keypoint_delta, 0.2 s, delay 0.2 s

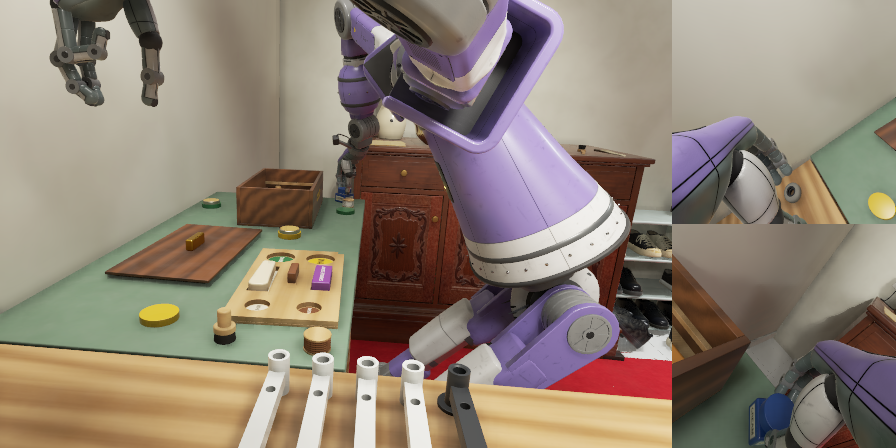R 38 266 1391, 0 100 1, -27 -1 96, 36, tips 15 21 124, 24 71 126, 6 72 125, -10 42 56. L -234 0 491, 0 100 0, 99 0 -10, 45, tips 15 -9 125, 21 -71 127, 4 -67 126, -10 -40 66. Base. Camera 1072, 1 27 96, 100 -4 0

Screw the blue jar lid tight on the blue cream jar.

R500500500502500495499500504t500497500i500502500m500503500r500500501 L500500500495500501504500500t500501500m500500500r500500500
